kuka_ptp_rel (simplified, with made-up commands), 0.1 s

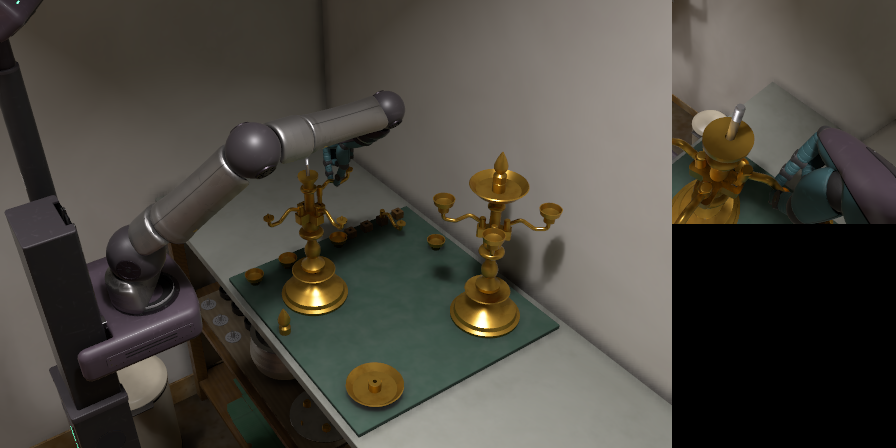R joints 37 47 53 68 2 90 -86, 538 25 315, -18 -1 -98, -14 99 1, 0, tips 15 36 125, 16 55 126, 6 44 64, -10 42 57, -22 41 52. Torso joints 772. Base. Camera -218 -1239 1258, 42 69 -59, 85 -53 -3

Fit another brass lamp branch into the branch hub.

PTP_REL {A1 0.06, A2 0.06, A3 -0.04, A4 0.00, A5 -0.04, A6 0.00, A7 -0.11}
